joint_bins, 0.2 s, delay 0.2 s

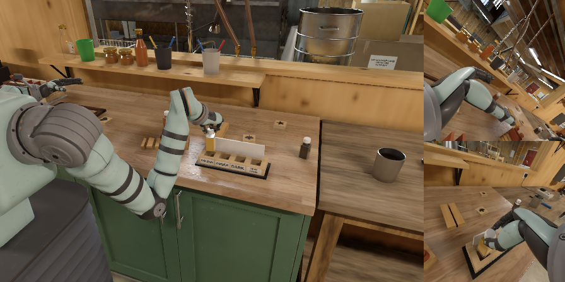R joints 23 14 29 129 52 -134 96, 449 -400 1042, 41 25 -88, 52 -85 0, 9, tips 12 25 104, 13 55 105, 5 38 53. L joints 18 50 -13 115 101 -24 59, 490 160 1127, 10 -99 5, -99 -10 -1, 81, tips 13 10 103, 18 -89 104, 3 -89 105. Torso joints 300. Base. Camera -340 -650 1494, 82 25 -51, 29 -96 0

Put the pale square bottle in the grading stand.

127 125 123 128 115 130 135 0 128 128 128 128 128 128 128 128 128 128 128 128 128 128 128 128 255 128 128 128 128 128 128 128 128 128 128 128 128 128
